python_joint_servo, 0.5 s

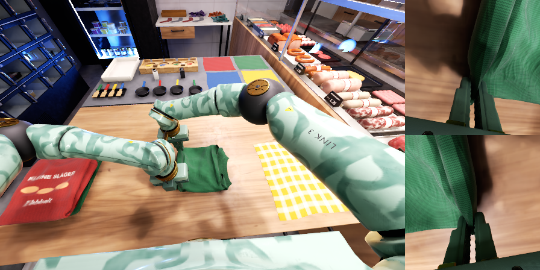R joints 95 -14 -119 59 -103 84 -133, 481 71 848, 0 -12 -99, 0 99 -12, 8. L joints 83 31 -107 125 90 -84 124, 318 72 846, -2 -13 -99, 2 -99 13, 7. Torso joints 322. Base. Head -4 52. Camera 148 -5 1351, 62 -4 -78, -7 -100 0
right.servo_j([1.663, -0.242, -2.085, 1.030, -1.801, 1.462, -2.315])
right.gripper.move(0.008)
left.servo_j([1.454, 0.540, -1.863, 2.188, 1.569, -1.466, 2.162])
left.gripper.move(0.007)
torso.move(0.322)
base.move(0.000, 0.000, 0.000)
head.move(-0.071, 0.901)

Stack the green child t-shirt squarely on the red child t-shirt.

right.servo_j([1.829, -0.068, -2.010, 1.291, -1.763, 1.486, -2.279])
right.gripper.move(0.006)
left.servo_j([1.651, 0.409, -1.808, 2.198, 1.839, -1.557, 2.280])
left.gripper.move(0.004)
